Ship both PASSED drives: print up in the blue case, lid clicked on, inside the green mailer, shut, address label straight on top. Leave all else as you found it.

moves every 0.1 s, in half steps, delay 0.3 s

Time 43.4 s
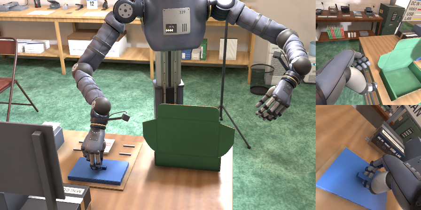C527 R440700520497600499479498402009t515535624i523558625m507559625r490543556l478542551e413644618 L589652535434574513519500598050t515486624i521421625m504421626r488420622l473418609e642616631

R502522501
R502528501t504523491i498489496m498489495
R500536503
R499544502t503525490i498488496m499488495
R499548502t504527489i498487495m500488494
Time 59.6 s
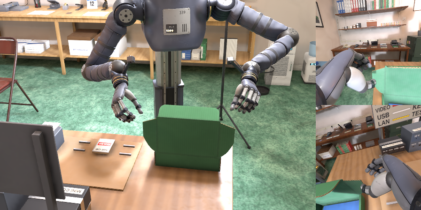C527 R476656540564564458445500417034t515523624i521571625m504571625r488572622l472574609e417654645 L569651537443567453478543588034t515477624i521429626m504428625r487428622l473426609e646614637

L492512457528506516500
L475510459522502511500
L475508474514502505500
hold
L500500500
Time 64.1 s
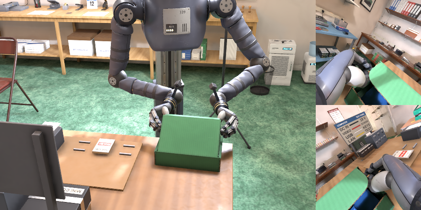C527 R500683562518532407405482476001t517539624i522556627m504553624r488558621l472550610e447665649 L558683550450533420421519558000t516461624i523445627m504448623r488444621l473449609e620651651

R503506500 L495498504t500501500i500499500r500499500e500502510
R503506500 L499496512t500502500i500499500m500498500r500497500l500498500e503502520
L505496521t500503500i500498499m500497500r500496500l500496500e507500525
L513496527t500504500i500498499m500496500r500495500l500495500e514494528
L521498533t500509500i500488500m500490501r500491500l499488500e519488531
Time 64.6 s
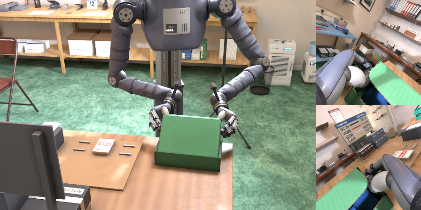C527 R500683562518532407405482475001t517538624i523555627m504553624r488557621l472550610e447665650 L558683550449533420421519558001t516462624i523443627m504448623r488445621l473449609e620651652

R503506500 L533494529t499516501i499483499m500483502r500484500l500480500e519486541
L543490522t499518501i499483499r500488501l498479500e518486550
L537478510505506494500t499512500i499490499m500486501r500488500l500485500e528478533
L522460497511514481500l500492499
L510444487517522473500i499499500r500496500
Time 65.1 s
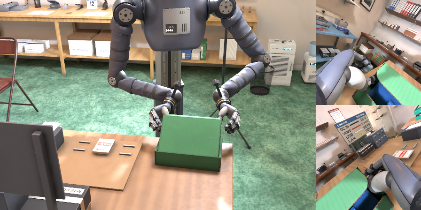C527 R500683562518532407405482475001t517538624i523555627m504553624r488557621l472550610e447665650 L563682558448533421422519559024t516472624i523431627m504436624r488433621l472435610e624649661

L506434482521526468500t500501500m500498500
L502434484522530464500
L495438486522530464500e551420438
L485448487523530465500
L474460488525530463500
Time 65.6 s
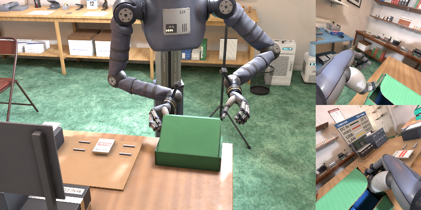C527 R500683562518532407405482475001t517538624i523555627m504553624r488557621l472550610e447665650 L569670557445552434435524573047t515484624i521421626m504422625r488421622l472419609e637637660

L459472492525530463500
Rt499511496i497483493r500499500 L445484494525530463500
L435494494523530465500
L429500495523530465500
L426502495523530462500e441492394
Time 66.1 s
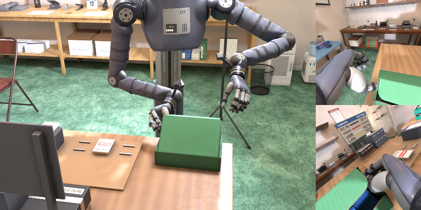C527 R500683562518532407405482475001t517538624i523555627m504553624r488557621l472550610e447665650 L563659555454581464468523592048t515485624i521421626m504422625r488421622l472419609e644621641

L425502497523530462500e432484393
L427506498522528467500e427482404
L428514499521526468500
L437528501516520475500
L448544504510514483500
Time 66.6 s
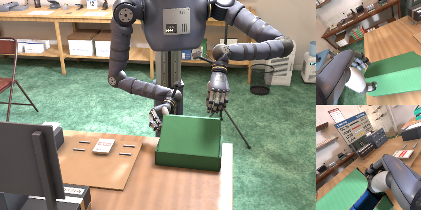C527 R500683562518532407405482475002t517537624i522554627m504553624r488556621l472550610e447665650 L544659556480598494502506600048t515485624i521421626m504422625r488421622l472419609e630619613

L466546505506508489500
L486536502
L498522499
hold
L502502501
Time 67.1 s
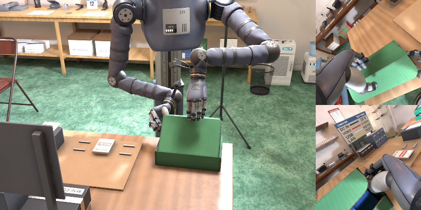C527 R500683562518532407405482475002t517537624i522554627m504553624r488556621l472550610e447665650 L529668557502600509518490598048t515485624i521421626m504422625r488421622l472419609e612620599

hold
hold
R503502502t500506499i499493498
R505498504t500499500i500501500
R504498511t500498500i500501500m500502500r500502500l500502500
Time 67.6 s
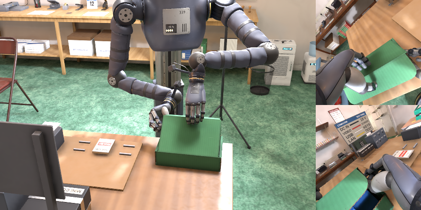C527 R500683562518532407405482475002t517537624i522554627m504553624r488556621l472550610e447665650 L529670557502600509518491598048t515485624i521421626m504422625r488421622l472419609e611621599

R502498521t500497499i500505500m500504500r500504500l500504500
R496498532500500500500t500497499i500504500m500505500r500505500l500505500
R490496540t499493500i501514499m500509501r500509500l500510500
R480492540t498484500i500520499m500517501r500516501l501518500
R467490538t498479499i499521498m500515501r500513501l500520501
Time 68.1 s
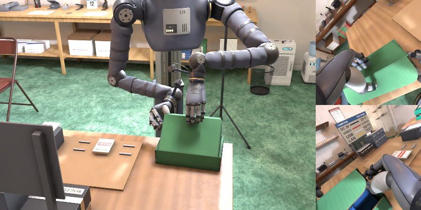C527 R501683565519533407405482474008t517533624i522555627m504556624r488559621l472553609e446665651 L529671557502600509518491598048t515485624i521421626m504422625r488421622l472419609e611621599

R472492524t499489500m500513501r500511500
R487496510t500497500l500510499
Rt500502500i500501500m500504500l500506499
Rt500502500
hold
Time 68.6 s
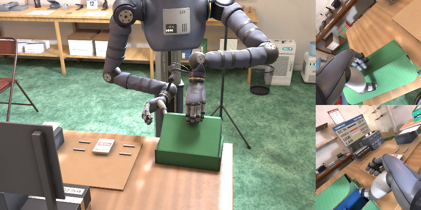C527 R495680574519533407405482474049t515513624i521578626m504576625r488577622l472576610e440663658 L529670557502600509518491598048t515485624i521421626m504422625r488421622l472419609e611621599

hold
hold
R499500502 Lt500501500
hold
hold
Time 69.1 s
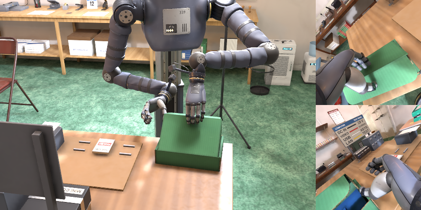C527 R495680574519532407405482475048t515515624i521578626m504578625r488579621l472581610e440663658 L529670557502600509518491598048t515485624i521421626m504422625r488421622l472419609e611621599

R500500500502498501500 L502500501500502500500
R498500496506490502500 L510502507500508500500t499500500
R495500494512480504500 L518504513499510502500
R491500488517470507500e434478481 L514504511497506500500
R491500486520462510500e421470472
R489500484523460509500e418464469 L500504503497502500500t501500500i500501500
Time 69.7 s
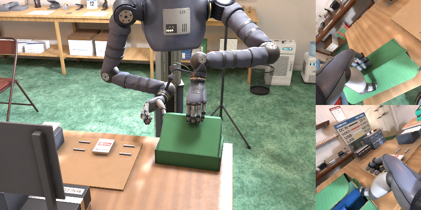C527 R495681574521535409406482471048t515515624i521578626m504578625r488579621l472581610e437662658 L530671557502600509521491597049t515485624i521421626m504422625r488421622l472419609e612621600

R489500484523460509500e423458466 L500504503m499503500
R492500484520460510500e425454460 L502504504497500500500
R492500484520460510500e430450453 L502504504496500502500m500503500
R492500484523460509500e434444448 L502506504496500502500
R492500484523460509500e440440443 L500506503496498502500
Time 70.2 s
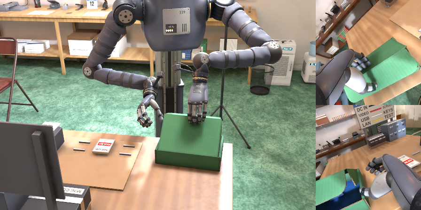C527 R493682571548555432426484434048t515515624i521578626m504578625r488579621l472581610e417654651 L532671559502600506525494597050t515485624i521421626m504420625r488421622l472419609e615621602

R493502482523460509500 L500504503494498501500i500501499
R494504481523460509500 L500504503494500501500i500501500
R503512475520464510500 L502504501494500501500t500499500m500503499
R517522467518470509500 L502506501493500502500
R529530461512482504500 L500506503493500502500i500499500
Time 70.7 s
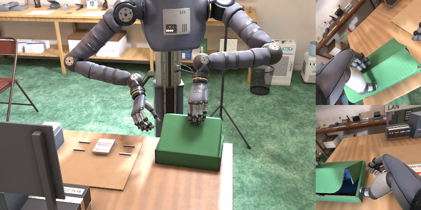C527 R492683567562571467458495409048t515515624i521578626m504578625r488579621l472581610e400638637 L532672559501600500524500597049t515485624i521422625m504421626r488421622l472419609e616623604

R535534463 L500506503493500502500i500499500e506500505
R524534481 L502506501493500502500
R509528494 L502506501490500503500t500499500
R502516501 L499512502485500504500
L498518499478500506500t501499500m500500501
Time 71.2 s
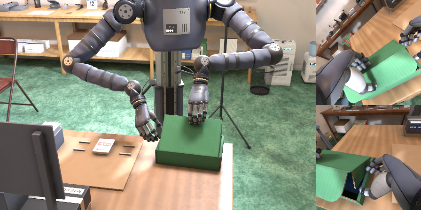C527 R498690559563577487475504403048t515515624i521578626m504578625r488579621l472581610e402636624 L532673559499600494524506597048t515485624i521422626m504423625r488421622l472419609e618624605

Rt498500500 L501526496475500507500
Ri499500499 L500530493475500507500
Rt497499500i498500499 L499532492479500505500t502499500m501500500
L499534492482500504500
R501512498 L501536498478500506500t502498500m500499500
